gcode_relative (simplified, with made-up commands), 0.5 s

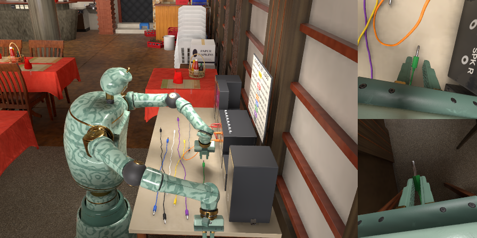R 582 -548 57, 0 -38 -92, -100 -4 1, 13. L 585 90 62, 1 38 -93, 100 -2 1, 24. Base. Camera 508 -1412 1013, -4 90 -43, 100 4 0

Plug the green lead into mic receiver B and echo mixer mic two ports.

T1 G91 G1 X0.0 Y0.0 Z0.0 A0.0 B0.0 C0.0 S0.2
T2 G91 G1 X-1.2 Y-1.6 Z-42.1 A0.0 B0.1 C-0.2 S23.5
